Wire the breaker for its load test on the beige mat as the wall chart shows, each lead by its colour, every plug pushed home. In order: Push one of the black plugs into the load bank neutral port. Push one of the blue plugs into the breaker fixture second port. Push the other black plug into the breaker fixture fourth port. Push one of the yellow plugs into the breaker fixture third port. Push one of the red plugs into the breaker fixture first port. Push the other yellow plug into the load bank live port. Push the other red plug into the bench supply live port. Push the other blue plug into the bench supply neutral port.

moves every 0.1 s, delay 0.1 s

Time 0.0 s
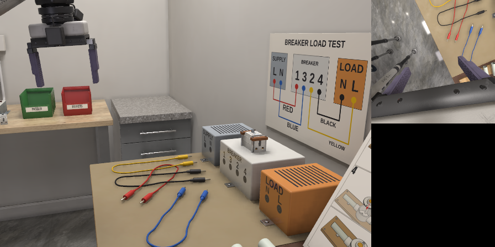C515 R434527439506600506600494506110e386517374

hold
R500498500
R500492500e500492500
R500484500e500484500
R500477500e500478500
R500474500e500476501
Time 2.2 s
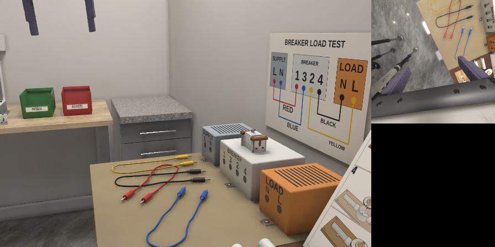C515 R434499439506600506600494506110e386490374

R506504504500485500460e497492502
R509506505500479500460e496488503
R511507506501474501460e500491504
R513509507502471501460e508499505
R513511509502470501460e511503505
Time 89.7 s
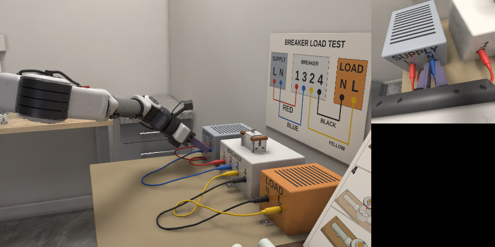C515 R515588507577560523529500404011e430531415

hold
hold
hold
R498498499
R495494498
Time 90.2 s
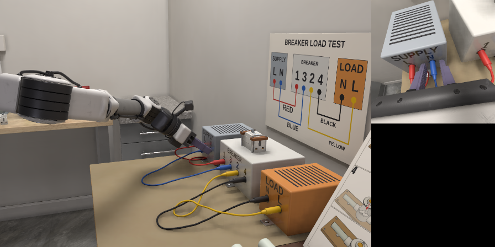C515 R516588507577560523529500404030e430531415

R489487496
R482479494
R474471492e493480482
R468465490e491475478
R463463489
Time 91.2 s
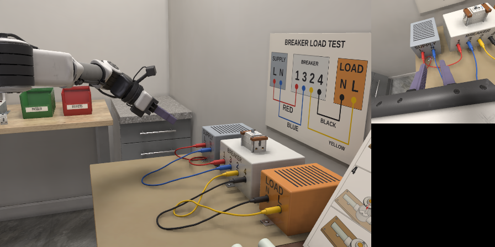C515 R488561498577560523529500404030e421513398

R492493497
R497497499
hold
hold
hold
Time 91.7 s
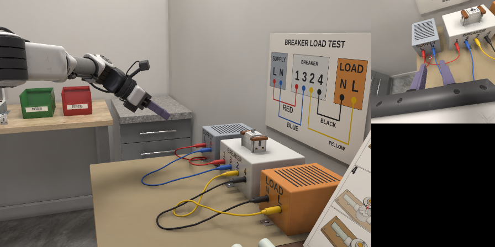C515 R485558497577560523529500404030e419511396

hold
hold
hold
hold
hold
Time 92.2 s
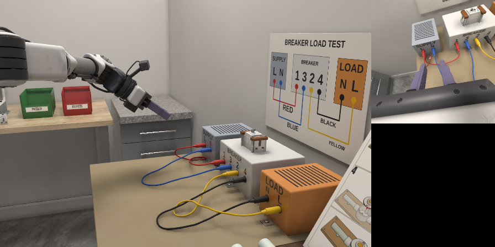C515 R485558497576560523529500404030e419511396

done
